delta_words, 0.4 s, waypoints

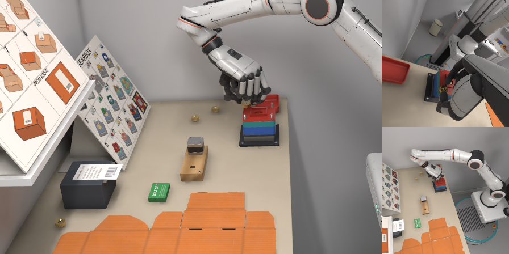R 94 791 1713, 2 100 -3, 89 -3 -46, 13, tips 24 42 154, 25 90 157, 9 63 92, -14 60 81, -32 59 74. Base. Camera 1677, -4 44 90, 100 9 0

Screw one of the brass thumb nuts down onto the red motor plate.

R right 4 up 1 away 1 tipaway 1 ccw 54 tipright 1 open 1t500500500i500502500m500499511r500498510l502497509 B500500500
